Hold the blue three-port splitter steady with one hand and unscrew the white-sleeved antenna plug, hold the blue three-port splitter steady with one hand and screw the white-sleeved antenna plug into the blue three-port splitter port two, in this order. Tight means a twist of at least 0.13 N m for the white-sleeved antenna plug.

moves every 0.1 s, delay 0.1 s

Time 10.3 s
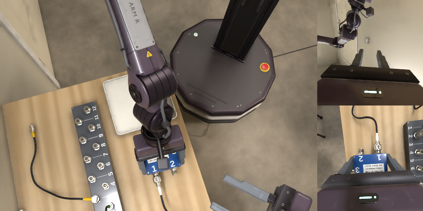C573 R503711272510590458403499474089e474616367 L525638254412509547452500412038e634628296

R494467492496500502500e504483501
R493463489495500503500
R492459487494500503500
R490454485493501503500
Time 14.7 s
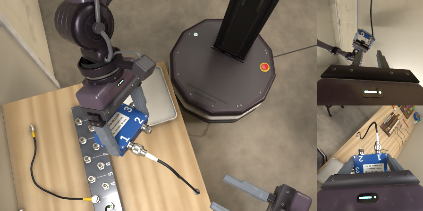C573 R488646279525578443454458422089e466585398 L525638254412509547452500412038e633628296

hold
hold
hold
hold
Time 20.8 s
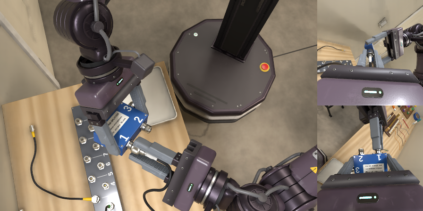C573 R488646280525578443453458422089e466585398 L490642273412509547522419555019e612624296

L501500502552495472500
L501499502552495472500
L501499503551495472500
L501498503551496473500
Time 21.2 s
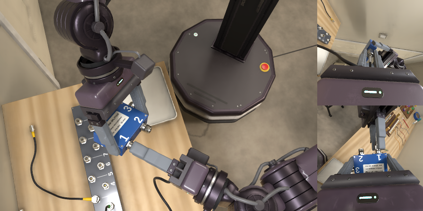C573 R488646280525578443453458422089e466585398 L490642273412509547480404480019e615627296

L500498503551496473500e495508500
L500498502551495473500
L500498502551495473500
L501498502551495473500
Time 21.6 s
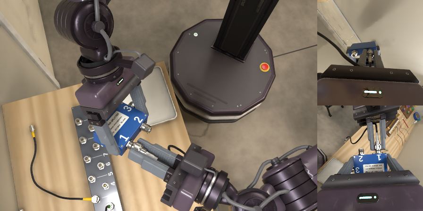C573 R488646280525578443454458422089e466585398 L490642273412509547455450426019e615630296

L501498502551495473500
L500498502551495473500
L500499502551495473500
L500499502551495473500
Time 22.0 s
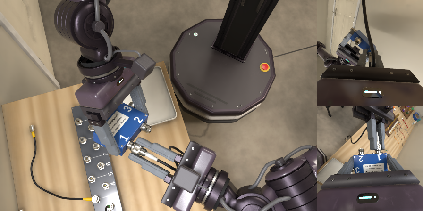C573 R488646280525578443454457422089e466585398 L490642273412509547459536416019e614634296

L500498502551495473500
L500498502551494473500e488505503
Re498505495 L500498502551494473500
L500499501551495473500
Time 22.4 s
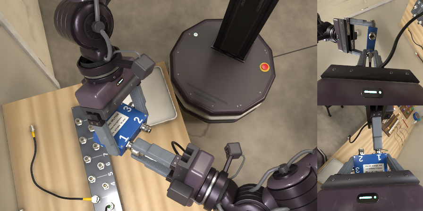C573 R488646280525578443454458422089e466585398 L490642273413509548493595469019e610637297

L499499501551495473500
L499499500551494473500e474501505
R502499502 L500499502547494475500
L500500502530496484500
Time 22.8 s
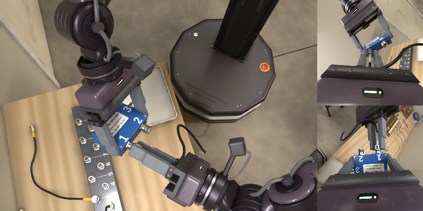C573 R488646279524578442453457422089e466586398 L490642273413509548533584544019e603639298

hold
hold
hold
hold
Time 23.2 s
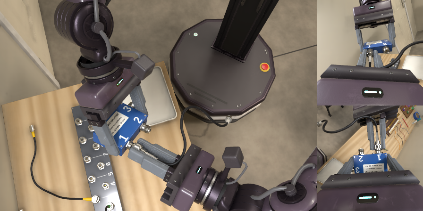C573 R488646280525578443453458422089e466586398 L490642273413509548542563565019e600639299

hold
hold
hold
L500499502499499500510
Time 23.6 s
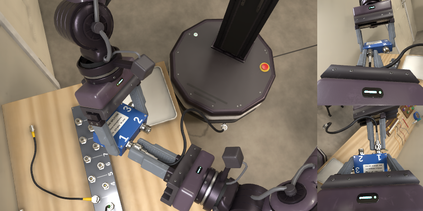C573 R488646280525578443453458422089e466586398 L490642273413509548542563565019e600639299

hold
hold
hold
hold
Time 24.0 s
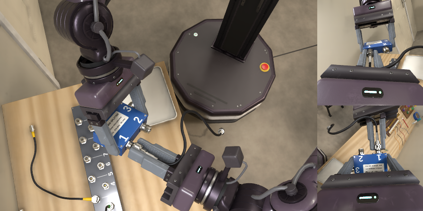C573 R488646280525578443453458422089e466586398 L490642273413509548542563565022e600640299

L501499502
L501499502496500503500
L501499502478502512500
L501499502459504522500
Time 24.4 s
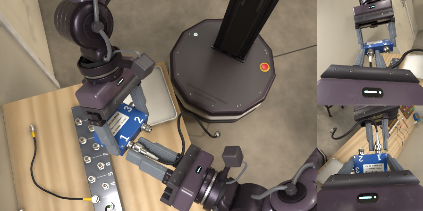C573 R488646280525578443453458422089e465586398 L490642273412508547539569560029e601640299

L502499503451505527500
L502499503449505528500
L502499502449505528500
L501499502449505528500
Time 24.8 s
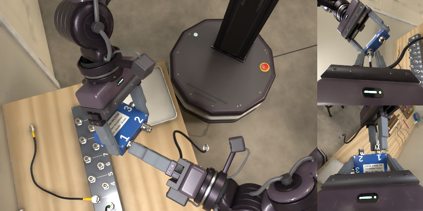C573 R488646280525578443454458422089e466586398 L490642273412508548505600492029e607638297

L501500502449505528500
L501499502449504528500
L502499502449504528500
L502499502449505527500
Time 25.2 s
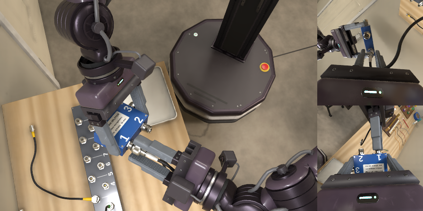C573 R488646280525578443454458422089e466586398 L490642273413508548470567432029e610637297

L501499501449505527500
L500499501450505528500
L501499502450505528500
L501499502449505528500
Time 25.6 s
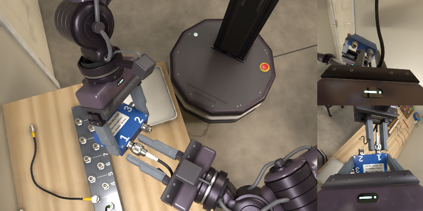C573 R488646280525578443453458422089e466586398 L490642273413509548451486414029e613633296

L501499501449505528500
L501499502450505528500
L501499502450505528500
L501499501449505528500e493491501
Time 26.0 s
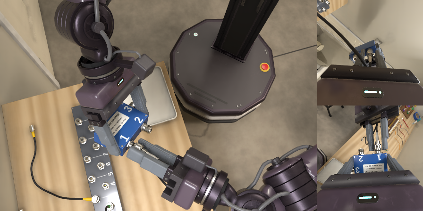C573 R488646280525578443453458422089e466586398 L490642273413509548469414459029e615630296

L501499501449505528500
L501499502450505528500
L501499502450505528500
L501498501453504526471
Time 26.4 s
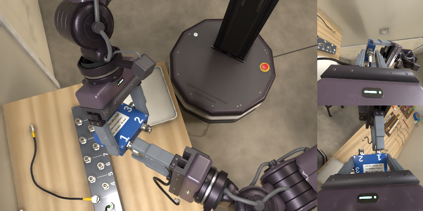C573 R488646280525578443453458422089e466586398 L490642273413509548509407534029e614626296

L501498502471503516500
L501498502490501506500
hold
L501499501500500500500
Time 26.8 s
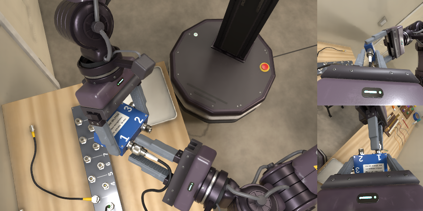C573 R488646280525578443453458422089e465586398 L490642273412509547532436570029e612624296

hold
L501499502
hold
L501499502503500498500
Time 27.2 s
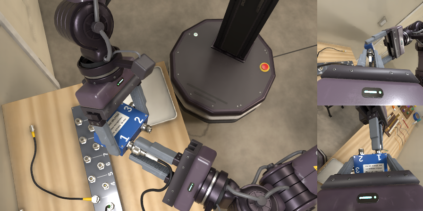C573 R488646280525578443453458422089e465586398 L490642273412508547532436570019e612624296

L501499502521498488500
L501499502541496478500
L501499502550495473500
L501499502551495472500
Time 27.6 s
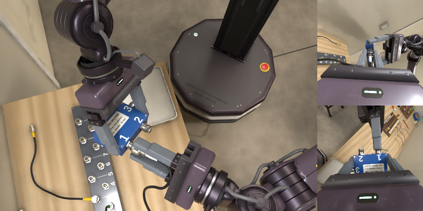C573 R488646280525578443453458422089e465586398 L490642273412508547516413546019e614625296

L501499502550496473500
L501499502550496473500
L501499502551495473500e496507500
L501499502551495472500
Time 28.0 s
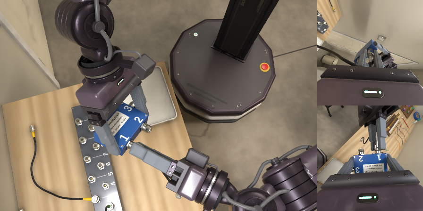C573 R488646280525578443453458422089e466586398 L490642273412509547475407471019e615629296

L501499502551495473500
L501499502551495473500
L500498502551495473500
L500498502551495473500
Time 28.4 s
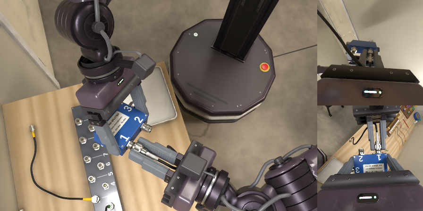C573 R488646280525578443454458422089e466586398 L490642273412509547452471417019e615632296

L500499502551495473500
L500499502551495473500
L501499502551495473500
L501498501551495473500
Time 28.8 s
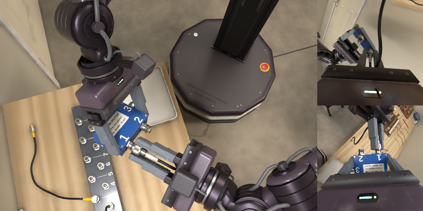C573 R488646280525578443454458422089e466586398 L490642273413509548465556425019e611636296

L500498501551495473500e486502504
L500499502550494473500
L501498502550494473500
L501498502551494473500
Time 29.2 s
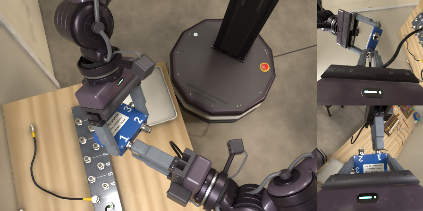C573 R488646280525578443454458422089e466586398 L490642273413509548504599488019e607638297

L500499502551494473500
L500499501548495475500
L500499502529497485500
L501499502510498495500
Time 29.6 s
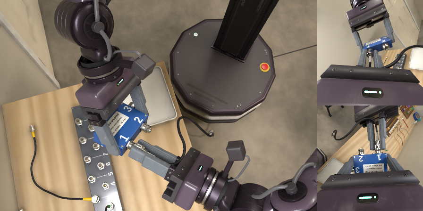C573 R488646280525578443454458422089e466586398 L490642273413509548539571558019e600639299

hold
hold
hold
hold
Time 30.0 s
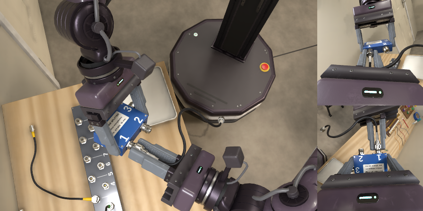C573 R488646280525578443454458422089e466586398 L490642273413509548542564565019e600640299

hold
L501499502500500500510
L501499502500500500509
hold
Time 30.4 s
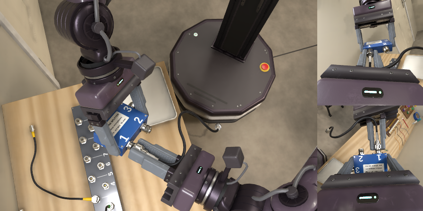C573 R488646280525578443453458422089e466586398 L490642273413509548542564565019e599639299

hold
L501498503497500502500
L501498503480501511500
L502499503461503521500
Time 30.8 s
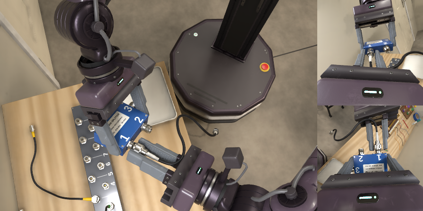C573 R488646280525578443454458422089e465586398 L490642273413508548541565564028e599639299

L502500503451505526500
L502499502449505528500
L502499502449505528500e512493496
L501499503449505528500
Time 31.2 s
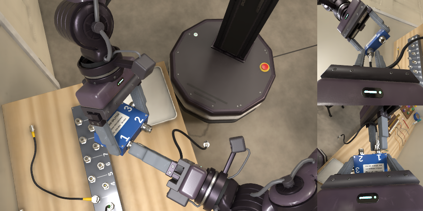C573 R488646280525578443454458422089e466586398 L490642273412508547506600494028e606639297

L502499502449505528500
L501500502449505528500
L501499502449504527500
L501499502450504527500
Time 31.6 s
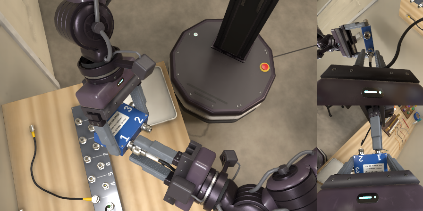C573 R488646280525578443454458422089e466586398 L490642273413509548466560428028e611636296

L502499501450505528500
L501499501449505528500
L501499501449505528500
L501498502449505528500
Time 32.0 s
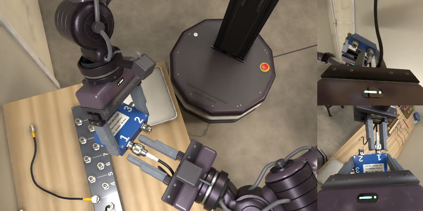C573 R488646280525578443453458422089e466586398 L490642273412509547452488413028e614634296

L501499502450505528500
L501499502449505528500
L501499501449504527500
L501499501449505528500
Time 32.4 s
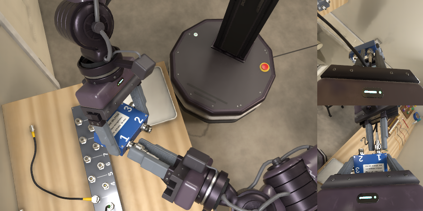C573 R488646280525578443453458422089e466586398 L490642273413509548468415457028e615630296

L501499501450505528500e490491501
L500499501450505528500
L501498502449505528500
L501499502451505527472
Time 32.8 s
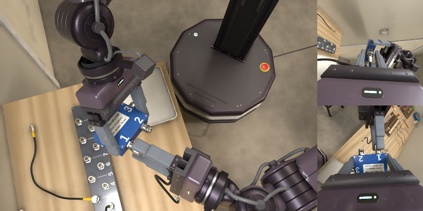C573 R488646280525578443453458422089e466586398 L490642273412509547513410541028e613624296

L501499502469503518500
L501498502489501506500
hold
hold
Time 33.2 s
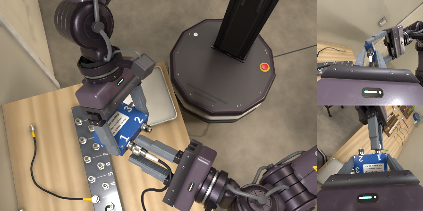C573 R488646280525578443453458422089e465586398 L490642273412509547531436570024e612623296

hold
L501499502502500499500
L501499502519498490500
L501499502540496479500
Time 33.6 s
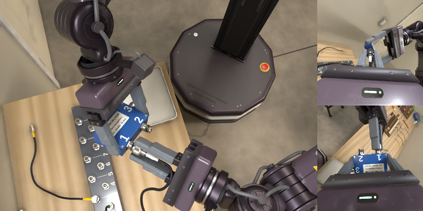C573 R488646280525578443453458422089e465586398 L490642273412509547529432567019e613624296

L501499501549496473500
L501498501551495472500
L501499502551495472500
L501499502550495473500
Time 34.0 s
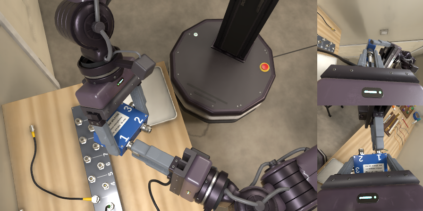C573 R488646280525578443453458422089e466586398 L490642273412509547491400501019e615627296

L501499502551495473500
L501499501551495473500
L501498501551495473500
L501499501551495473500
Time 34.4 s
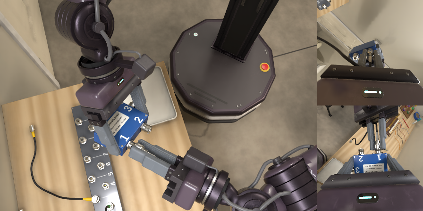C573 R488646280525578443454458422089e466586398 L490642273412509547460431440019e615631296

L501499502551495473500
L500499502551495473500e490506501
L500499502551495473500
L501498502551495473500
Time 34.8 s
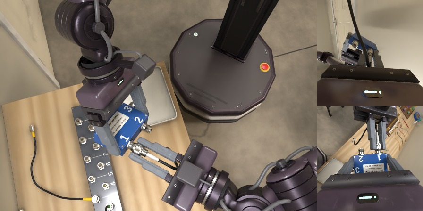C573 R488646280525578443454458422089e466586398 L490642273412509547454512412019e613634296

L501499502551495473500
L501499502551495473500
L500499502551495473500
L500499502550495473500
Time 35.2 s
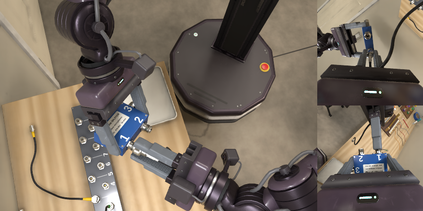C573 R488646280525578443454458422089e466586398 L490642273412509547482585450019e609638297

L501498502550495473500
L501499502551495473500e485500503
L501499502551494473500
L501498502548495474500
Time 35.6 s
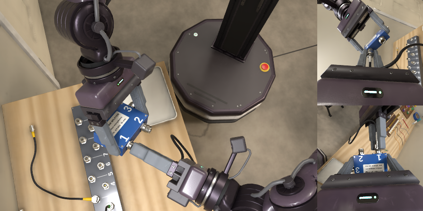C573 R488646280525578443454458422089e466586398 L490642273413509548523594525019e603639298

L501498502532497483500
hold
hold
L502499502500499500500
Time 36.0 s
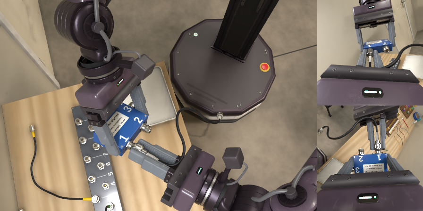C573 R488646280525578443453458422089e466586398 L490642273413509548542564565019e599639299

hold
hold
hold
hold
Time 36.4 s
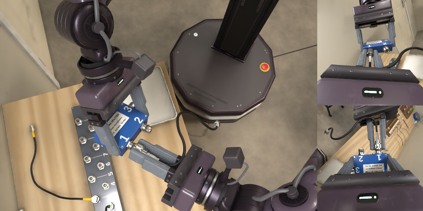C573 R488646280525578443454458422089e466586398 L490642273413509548542564565019e600639299

hold
L501498502500500501510
hold
hold
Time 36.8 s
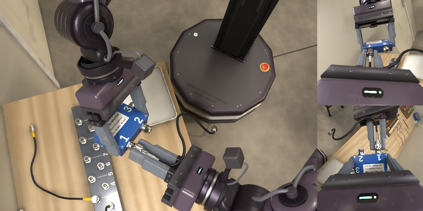C573 R488646280525578443453458422089e466586398 L490642273413509548542564565019e599639299

hold
hold
hold
L501499504498500501500
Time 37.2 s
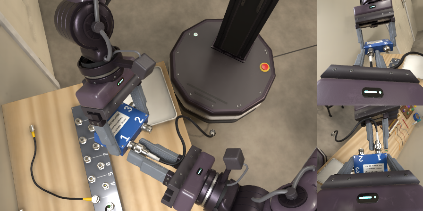C573 R488646280525578443454458422089e465586398 L490642272413508548541564565029e599639299

L502499504482501509500
L502499503462503520500
L502499502452505526500
L502499502449505528500
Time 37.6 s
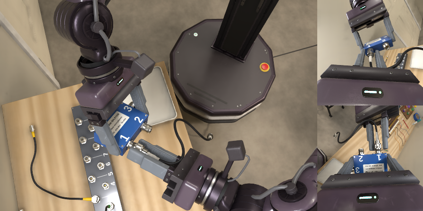C573 R488646280525578443454458422089e465586398 L490642273412509547531585542029e602640299

L502499502449505528500
L501500503450505528500
L501499502449505528500e511492497
L502499502449504527500
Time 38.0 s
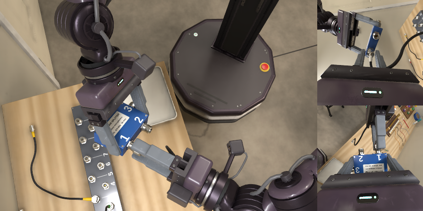C573 R488646280525578443454458422089e466586398 L490642273413508548491594467028e607638297

L502499502450504528500
L501500502450505528500
L501499501449505528500
L501498501449505528500
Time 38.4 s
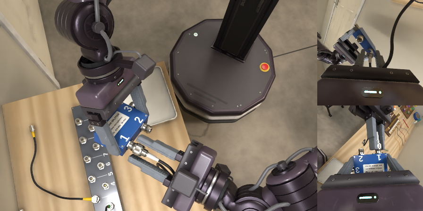C573 R488646280525578443454458422089e466586398 L490642273413509548457534416029e613635296

L501499502449505528500
L501499502449505528500
L501499501450504528500
L501499501450504528500
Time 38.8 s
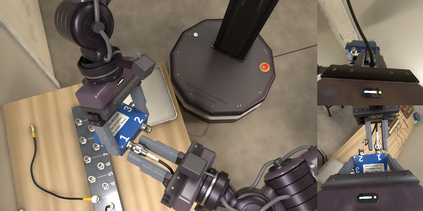C573 R488646280525578443453458422089e466586398 L490642273413509548455448427029e615632296

L501499501449505527500
L501499501449505528500
L501499502449505528500
L501499502450505528500e489492501
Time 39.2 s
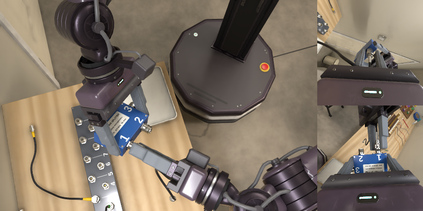C573 R488646280525578443453458422089e466586398 L490642273412509548486401492029e615628296

L501498501450505528500
L501499502450505527471
L501499502466503518500
L501498502487501508500
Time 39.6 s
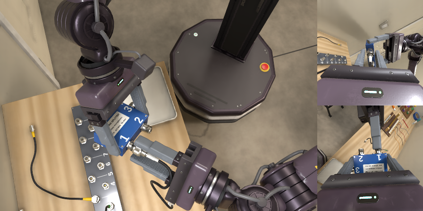C573 R488646280525578443453458422089e465586398 L490642273412509547526427563029e613624296

hold
hold
hold
L501499502502500499500
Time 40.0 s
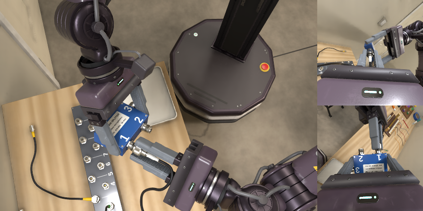C573 R488646280525578443453458422089e465586398 L490642273412508547532436570019e612623296

L501499502517499490500
L501499502538497479500
L501499502548495473500
L501499501550495472500
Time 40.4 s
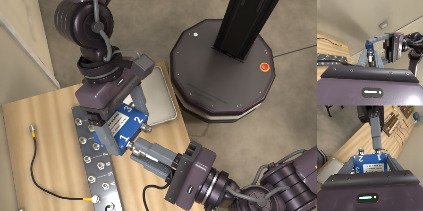C573 R488646280525578443453458422089e465586398 L490642273412508547518415549019e613625296

L501499502551495473500
L501499502551495473500
L501498501551495473500
L501498501551496473500
